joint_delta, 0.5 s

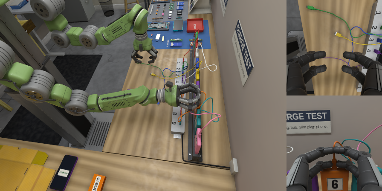R joints -13 25 -1 70 82 16 0, 798 -94 189, 100 -1 10, -1 -100 0, 0, tips 18 -6 131, 18 5 131, -18 11 130, -18 -12 130. L joints -6 -5 82 42 105 165 -71, 519 154 157, 0 0 -100, 100 -3 0, 36, tips 18 26 131, 18 -26 131, -18 -26 131, -18 26 131. Torso joints 680. Base. Camera 706 -532 756, -21 59 -78, 98 17 -14

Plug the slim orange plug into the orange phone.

R498485509527615502381519t500486500i500515499m500508500r500492500 L517515508408652322362487t500494499i500509499m500508498r500492498 T498 B500500500
